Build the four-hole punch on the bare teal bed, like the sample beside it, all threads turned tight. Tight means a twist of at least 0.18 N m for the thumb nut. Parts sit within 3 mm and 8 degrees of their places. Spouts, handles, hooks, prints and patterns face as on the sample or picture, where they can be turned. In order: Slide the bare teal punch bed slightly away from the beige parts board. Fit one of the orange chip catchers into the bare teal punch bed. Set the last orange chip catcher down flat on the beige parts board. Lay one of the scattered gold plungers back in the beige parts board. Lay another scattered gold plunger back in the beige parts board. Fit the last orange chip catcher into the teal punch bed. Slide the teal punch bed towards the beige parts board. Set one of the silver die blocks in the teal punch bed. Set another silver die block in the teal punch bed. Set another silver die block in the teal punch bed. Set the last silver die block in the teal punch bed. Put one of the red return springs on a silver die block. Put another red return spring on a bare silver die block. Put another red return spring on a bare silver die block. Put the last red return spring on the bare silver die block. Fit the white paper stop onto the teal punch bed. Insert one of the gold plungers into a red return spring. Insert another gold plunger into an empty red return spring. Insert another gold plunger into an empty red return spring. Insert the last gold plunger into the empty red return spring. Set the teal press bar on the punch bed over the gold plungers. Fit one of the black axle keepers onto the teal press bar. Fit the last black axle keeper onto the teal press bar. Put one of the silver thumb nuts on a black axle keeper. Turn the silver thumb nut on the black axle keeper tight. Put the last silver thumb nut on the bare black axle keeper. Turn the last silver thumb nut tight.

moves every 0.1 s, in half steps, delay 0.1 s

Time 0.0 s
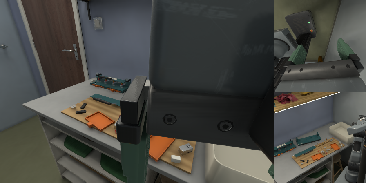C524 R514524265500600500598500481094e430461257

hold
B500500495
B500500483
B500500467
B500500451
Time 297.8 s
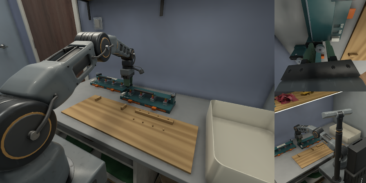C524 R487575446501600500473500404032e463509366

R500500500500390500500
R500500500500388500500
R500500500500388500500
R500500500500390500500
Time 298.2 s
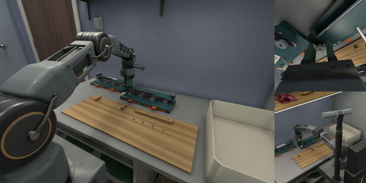C524 R487575446500600500554500416032e463508366

R500500500500390500500
R500500500500388500500
R500500500500388500500
R500500500498390499500
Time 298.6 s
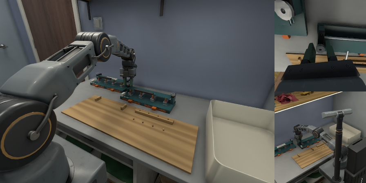C524 R487575446500600500599500484032e463509366

R500500500500388500500
R500500500500388500500
R501498498500388500500
R500500500500390500500
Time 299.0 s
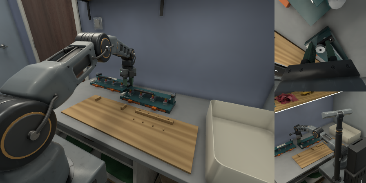C524 R487575446500600500578500562032e463509366

R500500500500390500500
R500500500500388500500
R500500500500388500500
R500500500500388500500
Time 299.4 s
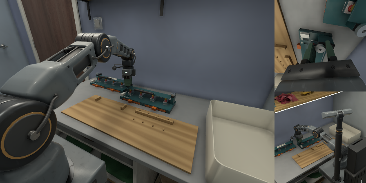C524 R487575446500600499508501600032e463509366

R500500500500388500486
R500500500500390500500
R500500500502398501500
R500500500502434501500
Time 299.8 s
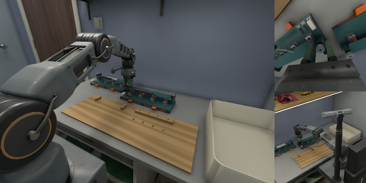C524 R487575446500600499431501572032e463509366

hold
hold
R500498500500500500500
hold
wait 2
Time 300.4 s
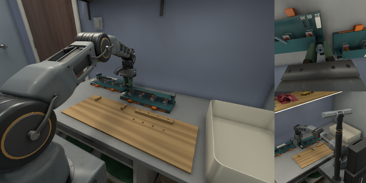C524 R487575446500600500413500549024e463509366

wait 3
R500498500500546500500
R500498500500594500500
R500498500500610500500
R500498500500610500500
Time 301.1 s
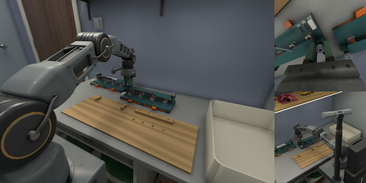C524 R487575446500600500443500582024e463509366

R501498498500612500500
R501496498500612500500
R501496498500610500500
R501496498500612500500
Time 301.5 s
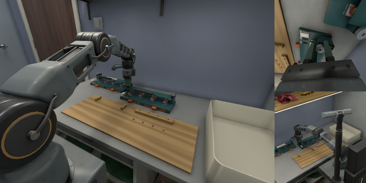C524 R487575446500600500521500598024e463509366

R501496498500612500500
R501496498500610500500
R501496498500612500500
R501496498500614500500
